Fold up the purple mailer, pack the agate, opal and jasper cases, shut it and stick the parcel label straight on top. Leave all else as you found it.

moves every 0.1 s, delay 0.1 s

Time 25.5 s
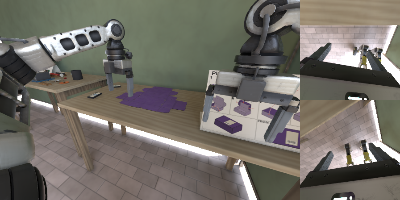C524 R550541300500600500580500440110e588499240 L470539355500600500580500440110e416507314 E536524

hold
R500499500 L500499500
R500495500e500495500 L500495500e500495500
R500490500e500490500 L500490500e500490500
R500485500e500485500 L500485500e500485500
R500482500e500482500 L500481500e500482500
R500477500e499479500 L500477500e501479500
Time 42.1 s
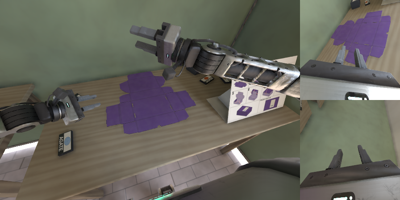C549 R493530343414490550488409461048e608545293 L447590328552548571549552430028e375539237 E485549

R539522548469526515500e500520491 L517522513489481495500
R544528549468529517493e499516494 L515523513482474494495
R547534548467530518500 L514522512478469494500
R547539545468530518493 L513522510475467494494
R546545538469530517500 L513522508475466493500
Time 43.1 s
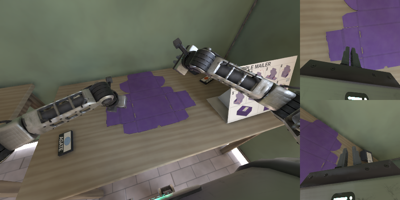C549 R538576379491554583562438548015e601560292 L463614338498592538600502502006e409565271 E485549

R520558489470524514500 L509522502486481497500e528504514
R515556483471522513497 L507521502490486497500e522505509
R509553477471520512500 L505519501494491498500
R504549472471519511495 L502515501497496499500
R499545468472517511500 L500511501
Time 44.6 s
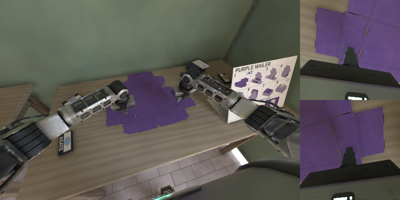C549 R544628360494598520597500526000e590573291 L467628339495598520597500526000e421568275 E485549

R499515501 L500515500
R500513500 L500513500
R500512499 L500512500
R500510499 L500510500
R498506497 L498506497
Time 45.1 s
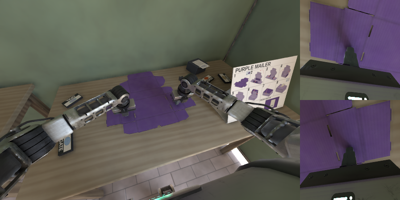C549 R544634360494598521597500526000e589575290 L467635339495598520597500526000e423571274 E485549

R496505494 L496505494
R492505487 L491505487
R488505480 L487505480
R485506474 L484505475
R483506472 L482505473
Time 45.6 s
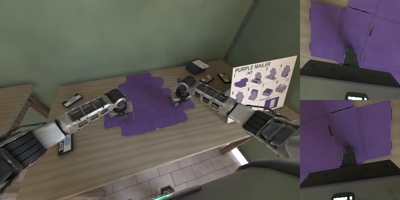C549 R540634354495597522597500526000e590577287 L463634332495598522597499526000e416572269 E485549

R482506470498500500500 L481505472e475501482
R482506471 L481505472e476499482
R483506473 L483505474
R486506476 L485505477
R489506482 L489505482
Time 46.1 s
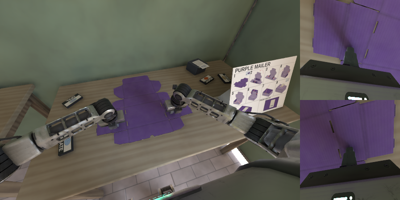C549 R531634341495597522597499526000e590580284 L454635320495598522597499526000e404572260 E485549

R492505486 L492504488
R495501491 L495500493
R497495495498500500510 L497494497
R495486500497505501508 L496486504498500500500
R490480504496511502516 L491481511497500500500
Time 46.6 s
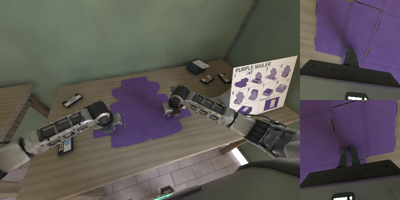C549 R529632338495598519597501523006e589580284 L452632317495598520597500526000e401571259 E485549

R481483507493521504500 L483483521495500499500
R473489510489531506536 L477488531493500498500
R467493512487537508500 L472492538492500497500
R464496512486539508522 L470495540491500497500
R463496513486540508500 L473499535492500498500
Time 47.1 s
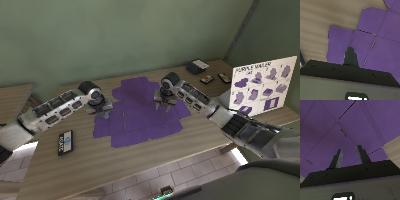C549 R514626343489599503593511465069e569584291 L439626334499600506597500526000e405564268 E485549

R463496513486540508522 L478503529494500499500
R463496513487540508500 L486505518
R463497514487539507516e466494509 L493505508499499500500
R467499513488535507500 L497504503
R473502511490529506503 L499502501500500500500
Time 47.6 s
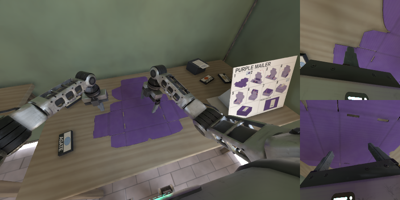C549 R493624351471595491539503408110e549582296 L433627343500600500596500526000e413561275 E485549

R483505507494519504500
R491506504497510502500
hold
hold
hold
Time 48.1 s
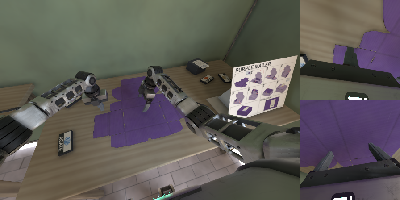C549 R489626353467594491526500404110e544581296 L433627343500600500597500526000e412561275 E485549

hold
R505502508501501500500 L504502511500501500500
R509504515501502500500 L508504520
R507511513 L508509515500501500500
R502517504 L502515504
R499516500 L499516499
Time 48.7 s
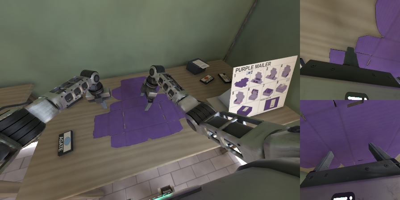C549 R492629357467594492524500403110e544579298 L435630348500600500597500525000e421560279 E485549

R500513499 L500513500
R501511500 L501510501
R500509500 L500508500
R500507500
L500504500
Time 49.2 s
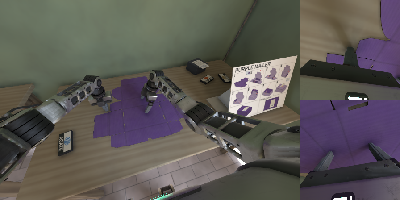C549 R492634357467594492525500403110e543579298 L435636349500600500597500525000e424562280 E485549

hold
hold
R500509500 L506503502
R500510501 L512502503
R500511501 L513502504
L507502503
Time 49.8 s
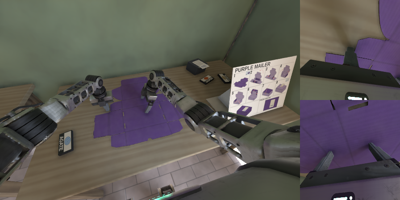C549 R492634357467594491525500403110e543579299 L437636350500600500597500525000e427561281 E485549

L505501502
L505499502
L505497502
L505495502
L506492502
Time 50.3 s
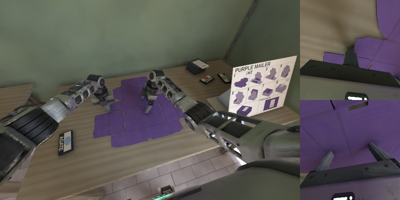C549 R492634358467594491525500403110e543579299 L438634349499600500597501525000e426561281 E485549

L506490503
L508488503502500499500e490495499
L510486503504500500500
L512486504506501498500
L514486506507501495500
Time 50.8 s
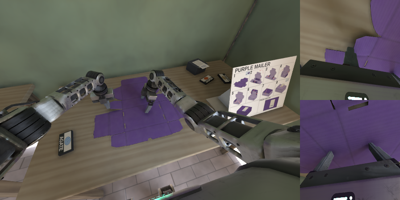C549 R492634358467594492525500403110e543579299 L439628350498600504597501525000e420560280 E485549

L518487508509500493500
R499511499500500500500 L523488510510500492500
L530492511511500491500
R499511498 L533498512511499491500
L529501512508499490500
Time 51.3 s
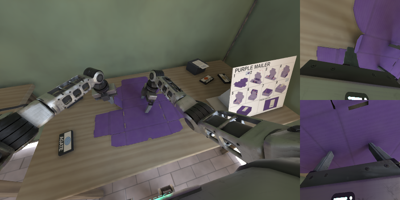C549 R492634358467594492524500403110e543579299 L450622354510597521596485524000e416562276 E485549

L527504512506499489500
L525509511505499489500
L523514509505499489500
L519519507504500489500
L515520505502500490500
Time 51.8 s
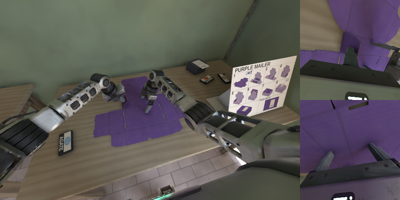C549 R492634358467594492524500403110e543579299 L465627359530590532590462523000e421568275 E485549

L510517504500501492500
L506513502500501494500
L503507502500501496500
L501501501
L497484500
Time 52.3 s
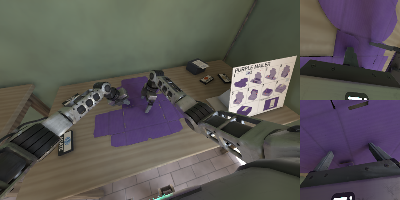C549 R492634358467594492524500403110e543579299 L468632360539586532586453522000e425570275 E485549

L494468498e479490498
L493462492e473489495
L496465484
L502477473499501500500
L508489465499503501500
